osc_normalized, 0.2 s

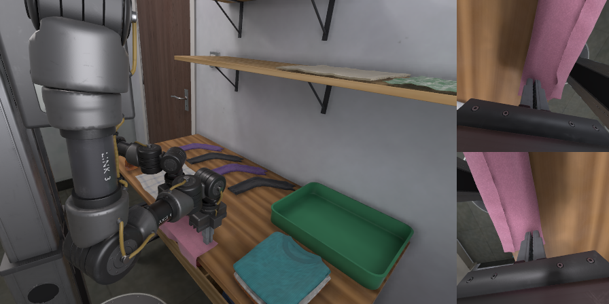R 314 -138 14, 0 0 -100, 97 24 0, 4. L 270 40 14, 0 0 -100, -97 -24 0, 4. Base. Camera 57 -663 585, 47 78 -41, 87 -49 5

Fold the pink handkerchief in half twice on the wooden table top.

[-0.056, -0.012, 0.003, 0.000, 0.000, 0.000, 0.87, -0.049, -0.009, 0.000, 0.000, 0.000, 0.000, 0.87, 0.000, 0.000, 0.000]
